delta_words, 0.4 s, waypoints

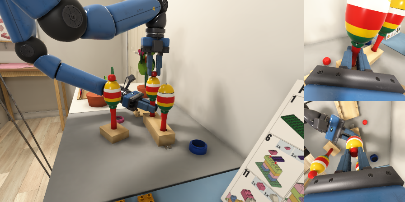R 12 114 638, 0 100 0, 97 0 23, 23. L 17 262 638, 89 18 -42, -42 0 -91, 18. Base. Camera 339, 1 34 94, 100 -4 0

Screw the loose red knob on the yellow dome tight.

R right 0 cw 36 open 15 L near 1 tipaway 0 close 18 B500500500
